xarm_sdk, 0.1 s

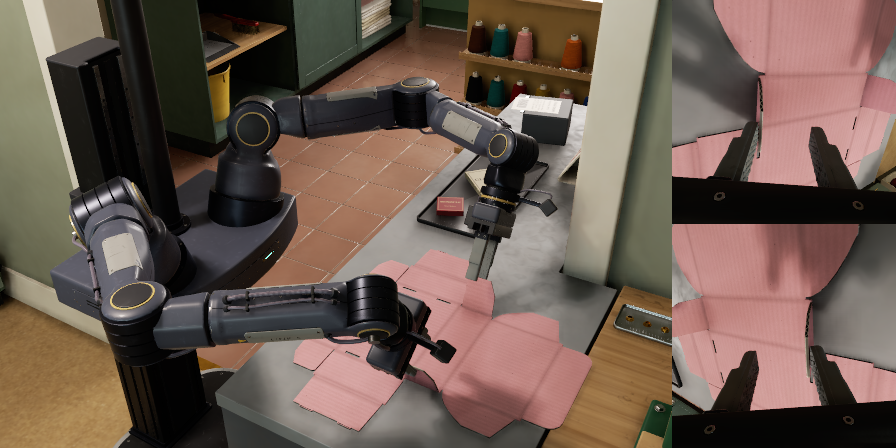R 606 -118 76, 0 57 -82, 0 -82 -57, 45. L 606 117 76, 0 -57 -82, 0 -82 57, 45. Base. Camera 1002 -901 888, -47 69 -55, 84 54 -4
right.set_servo_cartesian([605.9, -117.9, 75.8, -145.3, 0.3, -0.2])
right.set_gripper_position(351)
left.set_servo_cartesian([605.8, 116.6, 75.8, 145.5, -0.1, 0.2])
left.set_gripper_position(346)
base.move(0.0, 0.0, 0.0)

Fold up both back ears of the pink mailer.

right.set_servo_cartesian([607.0, -97.7, 83.4, -133.8, 0.3, -0.1])
right.set_gripper_position(350)
left.set_servo_cartesian([605.9, 95.4, 82.4, 134.0, 0.0, 0.3])
left.set_gripper_position(345)
base.move(0.1, -0.2, 0.0)
